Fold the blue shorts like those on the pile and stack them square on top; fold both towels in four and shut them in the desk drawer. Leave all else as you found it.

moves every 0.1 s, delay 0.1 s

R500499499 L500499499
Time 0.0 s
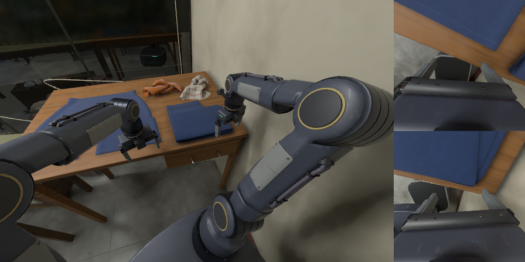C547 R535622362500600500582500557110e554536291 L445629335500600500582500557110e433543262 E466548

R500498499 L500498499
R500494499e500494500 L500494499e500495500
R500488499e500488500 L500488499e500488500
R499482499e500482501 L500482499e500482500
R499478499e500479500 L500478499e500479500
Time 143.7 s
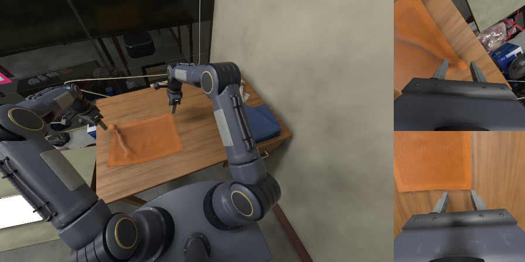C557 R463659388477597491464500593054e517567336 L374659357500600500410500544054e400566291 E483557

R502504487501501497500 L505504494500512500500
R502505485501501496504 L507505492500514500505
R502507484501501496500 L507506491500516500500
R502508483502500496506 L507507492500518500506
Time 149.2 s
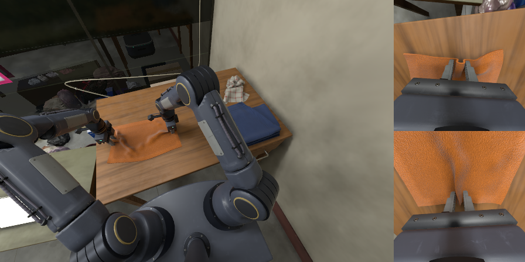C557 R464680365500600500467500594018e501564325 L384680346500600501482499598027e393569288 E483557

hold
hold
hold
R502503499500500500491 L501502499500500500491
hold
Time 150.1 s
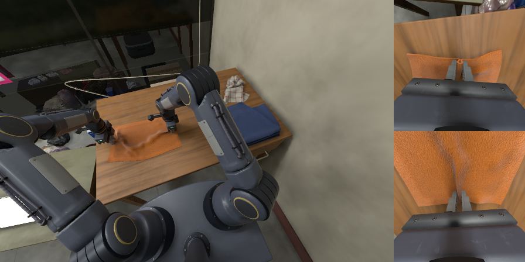C557 R464680365500600500467499594010e501564325 L384680346500600501482499598014e393569288 E483557

L501502499500500500500
L501502499500500500494
L501503499500500500494
R501503499499500500490
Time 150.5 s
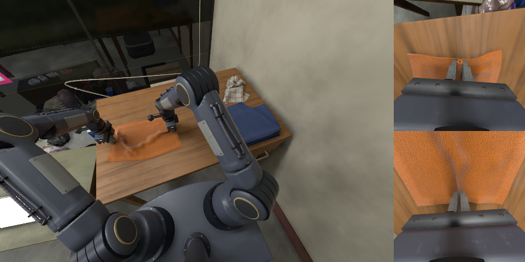C557 R464680365500600501467500594005e501564325 L384680346500600500483500598013e393569288 E483557

hold
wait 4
R501500500 L501500498
R501497501501500501500 L502497497500499500500
R501492503 L502492496501497500500
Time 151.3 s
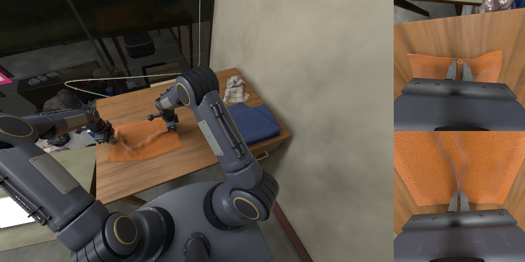C557 R464680365500600500467500594005e501564325 L384680346500600500483500598013e393569288 E483557

R501486504e501494495 L501486496502497500500
R501482505502499501500e502492494 L501482495502497501500
R501481505503499501500 L501481495502496501500
R502481505 L502481496502496501500
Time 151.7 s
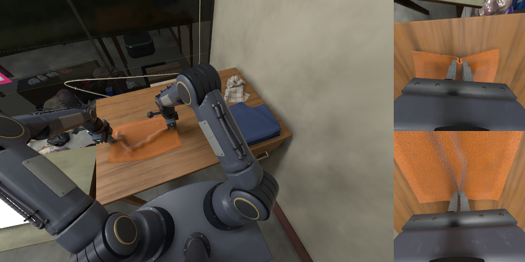C557 R464675367499600502467498594004e502561323 L384675344500600502479498598013e394564284 E483557

R502482505502499500500 L501482497502497500500
R501483505503499501500 L501482499503497500500
R502483505504500502500 L501482499504497501500
R503482504505500502500 L502481499505497502500
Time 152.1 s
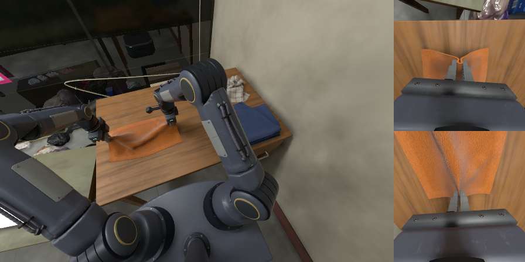C557 R465667369498600506466494594004e505557320 L384667343499600506474494596013e396559280 E483557

R503480505506499502500 L502480500506497502500e502488487
R503479505507499502500 L503479500506498502500
R503479505507499503500 L502479500507498502500
R503480505507500503500 L502479500507497502500
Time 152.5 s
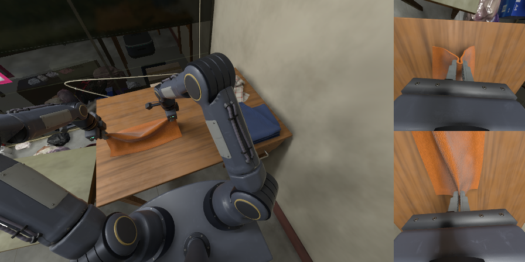C557 R466659371495599514465485593004e508552316 L385659343496599514470485594013e398553274 E483557

R504480505508500503500 L503479500507497502500
R504481504508500503500 L503481500507498503500
R503482504507500502500 L502483500507498503500
R502485503506499502500 L502485500506498502500
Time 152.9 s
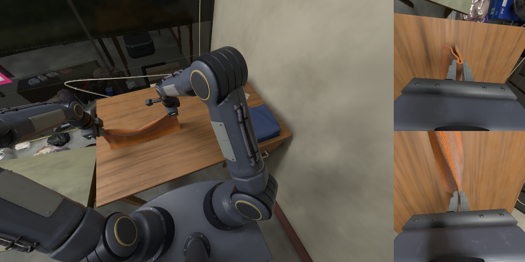C557 R467651374491597524466474590004e512546311 L385651344491597524467474591013e401547267 E483557

R502488502505499502500 L502488500505499502500
R503491502504500502500 L502491500
R502494501 L501494500502500501500
L501497499
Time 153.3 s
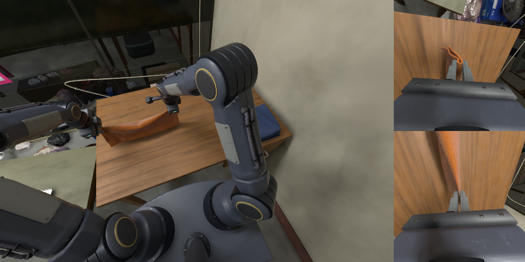C557 R467645375488594531466467588004e514543308 L386646344488594531467467588013e404544263 E483557

R501499500501500500500
L501499499
R501499499
hold
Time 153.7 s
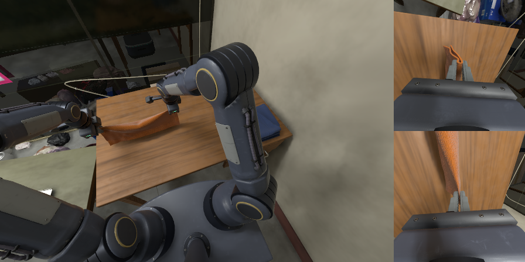C557 R467645375488594532466466588004e514543308 L386645344488594532467466588013e404543263 E483557

hold
hold
hold
hold
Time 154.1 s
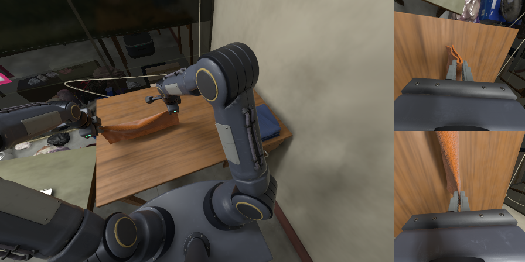C557 R467645375488594532466466588004e514543307 L386645344488594532467466588013e404543263 E483557

hold
hold
hold
hold
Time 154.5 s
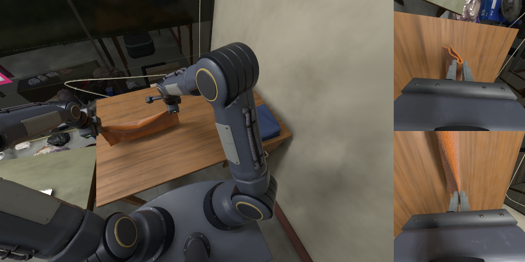C557 R467645375488594532466466588004e514543307 L386645344488594532467466588013e404543263 E483557

hold
hold
hold
hold
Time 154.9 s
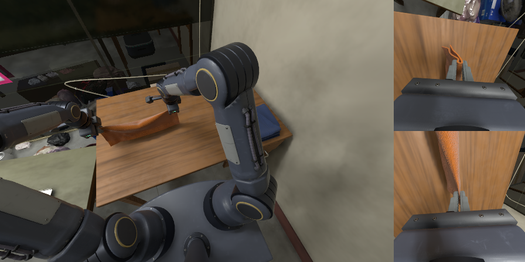C557 R467645375488594532466466588004e514543307 L386645344488594532467466588013e404543263 E483557

hold
hold
hold
hold
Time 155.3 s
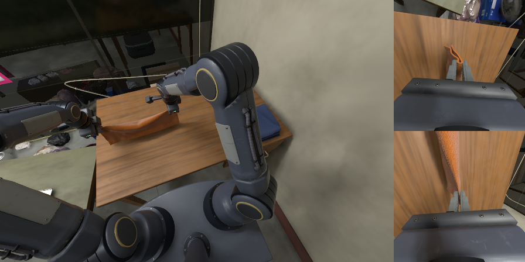C557 R467645375488594532466466588004e514543307 L386645344488594532467466588013e404543263 E483557

hold
hold
hold
hold
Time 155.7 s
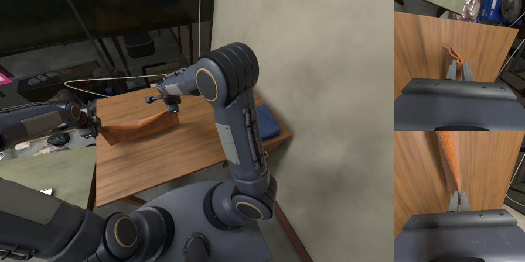C557 R467645375488594532466466588004e514543307 L386645344488594532467466588013e404543263 E483557

hold
hold
hold
hold
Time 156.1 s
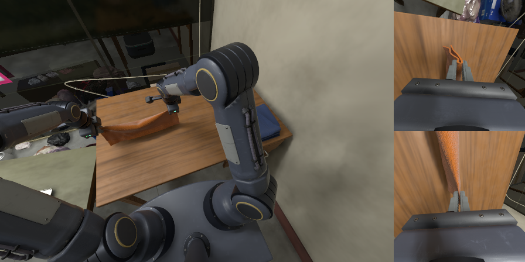C557 R467645375488594532466466588004e514543307 L386645344488594532467466588013e404543263 E483557

hold
hold
hold
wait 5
R503499501 L502499500
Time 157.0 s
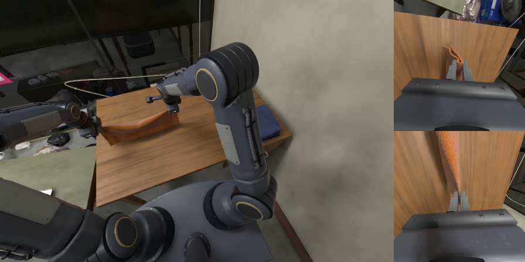C557 R467645375488594532466466588004e514543307 L386645344488594532467466588013e404543263 E483557

R505499502501500501500 L504499502501499500500
R508500504502500501500 L506499504
R511500506502500501500 L508500505502500501500
R513500507502500501500 L509500506503501501500
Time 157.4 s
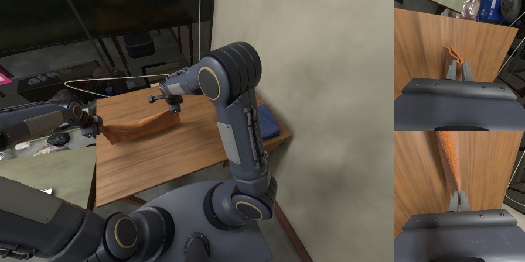C557 R470645377487593533467464587004e515542308 L387645345488594533466465587013e404543263 E483557

R514500508503500501500 L510500506503501501500
R514501508504500501500 L511500506503500501500
R512500507503500501500 L510500505503500501500
R510501505503500501500 L508501504503500501500
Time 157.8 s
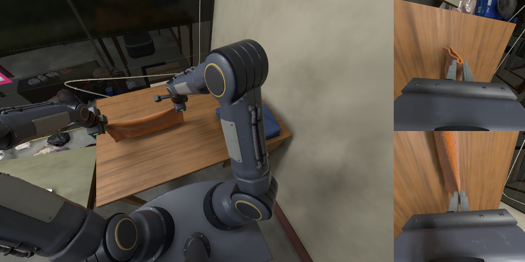C557 R475646380486592537467461586004e518542309 L391646348486592537467461586013e406543265 E483557

R508502503503500501500 L506502502503500501500
R506503499504500501500 L505503499503500502500
R506505495504500501500 L505505494503500502500
R508509490504500502500 L507509489503500501500
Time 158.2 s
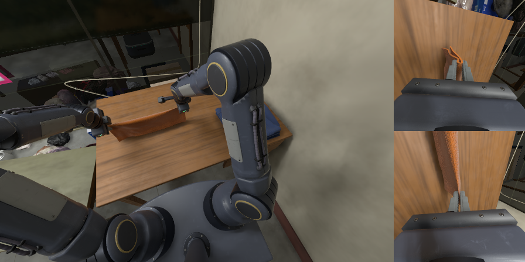C557 R478647381485590541467456584004e519541309 L394647349485590541468456584013e408542266 E483557

R508513485503500502500 L508513486503499501500
R509515483503500501500 L508515483503499502500
R509517481504500501500 L509517481503500502500
R509516481504500501500 L509517481503500501500
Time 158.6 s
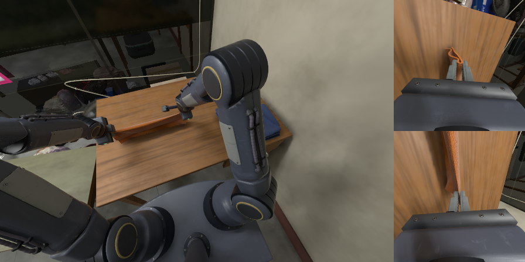C557 R481653375483588545468452582004e517541306 L397653343482587545468452582013e413540268 E483557

R508514483503500501500 L509515482503500501500
R507514483503500501500 L508513482503500501500
R507514484503500501500 L506512483503500501500
R507514483503500501500 L505513483503500502500
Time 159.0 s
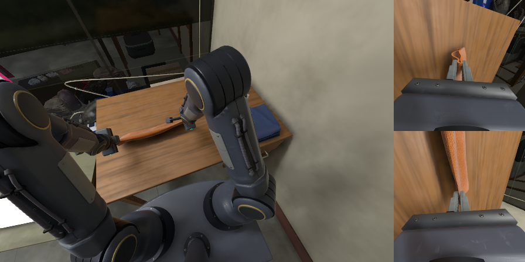C557 R484660368481585549469448579004e509542302 L400660335482585549469448579012e431539278 E483557

R507515482503500502500 L505515482503500502500
R507515481503500502500 L506514482e524517525
R507515481503500501500e479512496 L507514481502499501500e519519524
R508516481503500501500e478514497 L508515481503500501500e515520524
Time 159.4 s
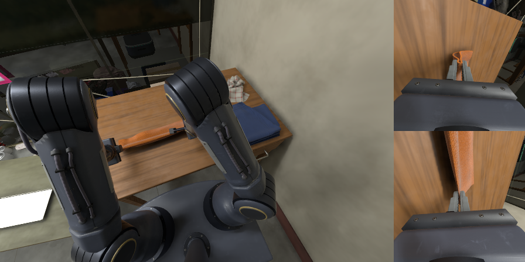C557 R487667360480583552470444577004e501545299 L403666328480583552470444577011e444545290 E483557

R507515482503500501500e478515497 L507515481503500501500
R507513484503500501500e480515497 L506513483503500501500
R506512485503500501500e481515498 L505511485502500501500
R505511487 L505510486502500501500
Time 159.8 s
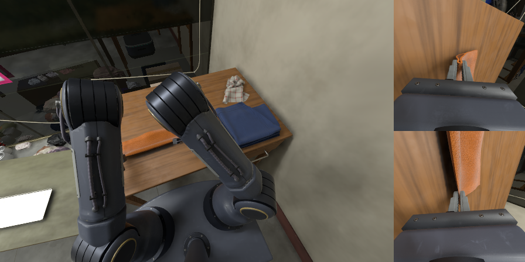C557 R490673353478580556471440575004e492551297 L405672320479580556471440575011e450554300 E483557

R504509489502500500500 L505509489
R504506491 L504506492501500500500
R503504494501500501500 L502503494500500500495
L501501497500500500495
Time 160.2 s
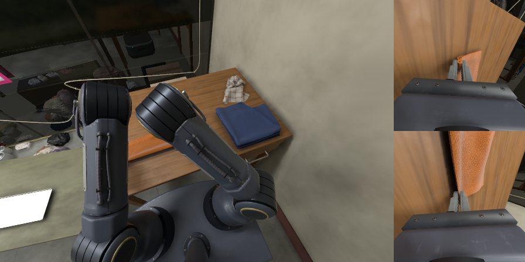C557 R492676349478579557471439574004e485556296 L407676316478579557472439574009e450561305 E483557

L501500499500500500495
hold
hold
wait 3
R501499499500500500510 L500500499501500500510
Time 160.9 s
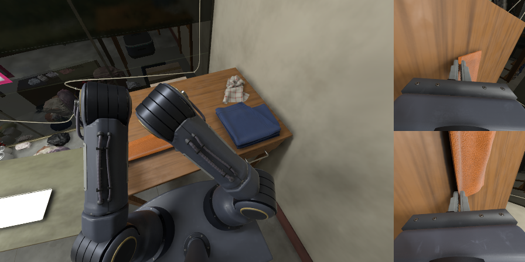C557 R492677349478579557472439574004e485557297 L407676316478579557472439574005e450561306 E483557

R501499499500500500506 L500499499501500500505
L501499499500500500500
hold
R500499499 L501500499500500500493
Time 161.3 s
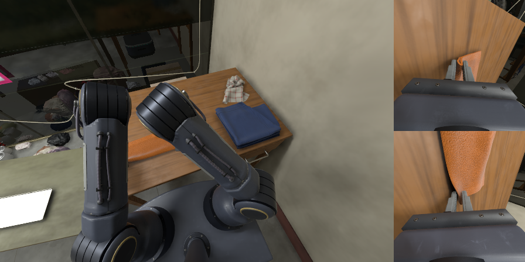C557 R492677349478579557472439574010e485557297 L407676316478579558472438573015e449561306 E483557

hold
hold
hold
hold
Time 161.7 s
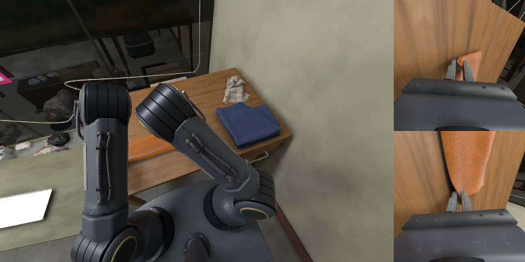C557 R492676349478579557472439574010e485557297 L407676316478579558472438573009e449561306 E483557

hold
R501499499500500500512 L500499499500500500514
R501498499
R501497498500500500514 L501498498500500500516
R501496497499500500500 L502497496499500500500
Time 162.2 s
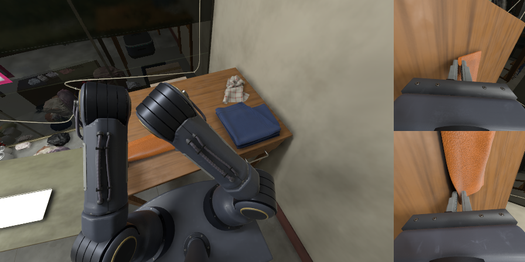C557 R492676348478579557472439574011e485556297 L407676316478579558472438573008e449561306 E483557

R502495495498500499509 L503496493498500500517
R504494492497500498500 L504495490497500499500e502490492
R504494491496500498500 L504494489495500498509e501486488
R505493490494500498500 L504492489495500498500
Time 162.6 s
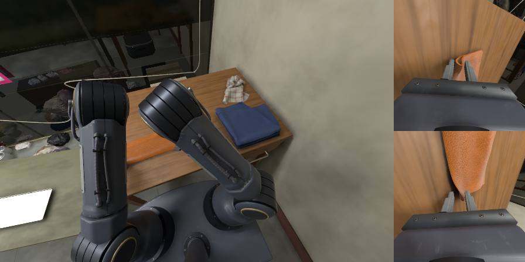C557 R493674346479581554470442576026e488553295 L408674313479581555471442576027e450558304 E483557

R505492490494500498500 L503491490495500498500
R505491490495500498500 L502491492494500498500
R506490491495501498503 L501491495494501498503
R508489494496502499500 L499489499494503498500
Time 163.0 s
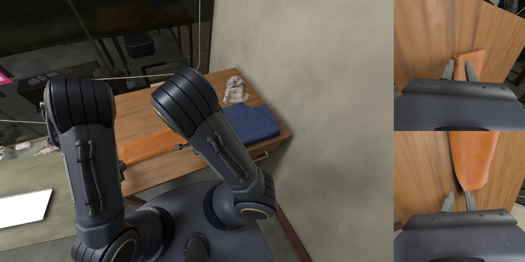C557 R495671342482586547469449580026e496546294 L409671309482586548469449580030e448550296 E483557

R510487496496503499504 L498486503493505497503
R515483497496505498500 L497483505492508496500
R515483498497505499505 L495483505493509498504e454477446
R511489498498504499500 L495487503496507499500e466489462
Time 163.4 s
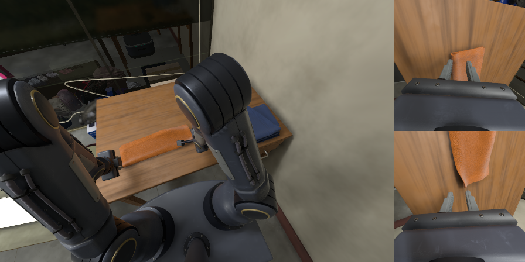C557 R500665341486589543473455585032e506539291 L408665311490591540475459588037e437538278 E483557

R508494499498503499500 L496491503497505500500e476495476
R507495500499503500500 L498499502497504499500e504501504
R507494500499502500500 L499501500497504499500e544507535
R507494500499502500500 L498492503498505501500e572513545
